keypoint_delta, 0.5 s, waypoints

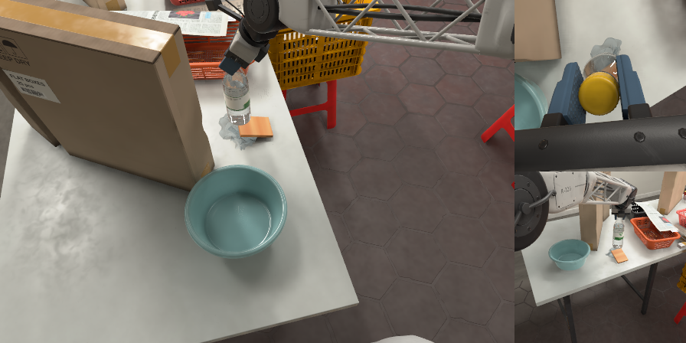R -87 590 679, -54 83 14, 26 0 97, 31. Camera 1597, -4 84 54, 100 4 0

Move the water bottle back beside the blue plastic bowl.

R516499478508501529492500470
